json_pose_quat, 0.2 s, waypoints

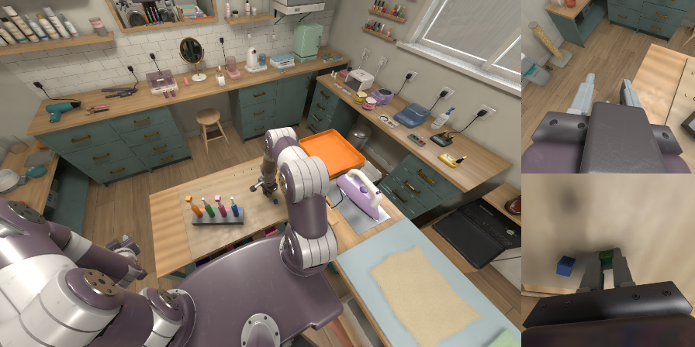R 422 -262 23, 0 0 -100, 94 33 0, 19. L 366 365 216, 71 42 -57, 36 -91 -22, 44. Base. Camera 9 -31 866, 53 -25 -81, -42 -91 0
{"right": {"position": [0.422, -0.262, 0.023], "rotation": [0.001, 0.580, 0.815, 0.001], "gripper": 0.019}, "left": {"position": [0.366, 0.365, 0.216], "rotation": [0.181, -0.878, -0.117, -0.427], "gripper": 0.044}, "base": [0.000, 0.000, 0.000]}

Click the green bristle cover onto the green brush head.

{"right": {"position": [0.422, -0.257, 0.037], "rotation": [0.001, 0.585, 0.811, 0.001], "gripper": 0.011}, "left": {"rotation": [0.180, -0.878, -0.117, -0.427]}}
